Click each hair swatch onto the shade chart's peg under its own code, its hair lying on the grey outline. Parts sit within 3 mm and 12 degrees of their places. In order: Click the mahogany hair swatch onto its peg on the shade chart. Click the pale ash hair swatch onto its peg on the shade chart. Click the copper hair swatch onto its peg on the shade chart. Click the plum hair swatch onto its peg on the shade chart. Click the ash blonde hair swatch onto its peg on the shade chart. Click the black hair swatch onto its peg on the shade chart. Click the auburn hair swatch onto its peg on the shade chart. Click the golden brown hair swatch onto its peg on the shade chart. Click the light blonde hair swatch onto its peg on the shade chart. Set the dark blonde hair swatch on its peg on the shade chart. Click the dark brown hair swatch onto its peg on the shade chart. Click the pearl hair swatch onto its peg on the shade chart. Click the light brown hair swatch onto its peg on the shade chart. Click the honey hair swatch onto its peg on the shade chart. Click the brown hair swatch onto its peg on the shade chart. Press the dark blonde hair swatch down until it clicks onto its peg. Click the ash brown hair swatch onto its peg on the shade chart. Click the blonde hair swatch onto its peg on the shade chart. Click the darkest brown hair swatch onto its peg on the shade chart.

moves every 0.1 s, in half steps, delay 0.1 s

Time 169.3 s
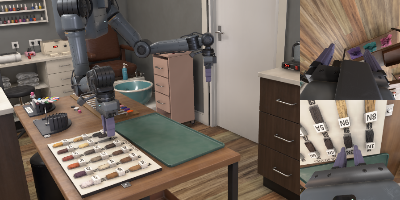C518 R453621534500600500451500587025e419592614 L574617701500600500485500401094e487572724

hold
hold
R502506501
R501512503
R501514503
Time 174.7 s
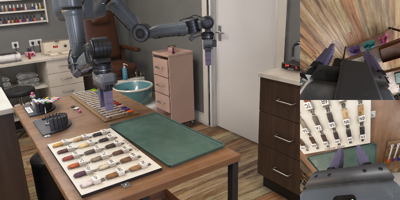C518 R453595534500600500452500588041e419569613 L574595701500600500485500401094e487550724

done
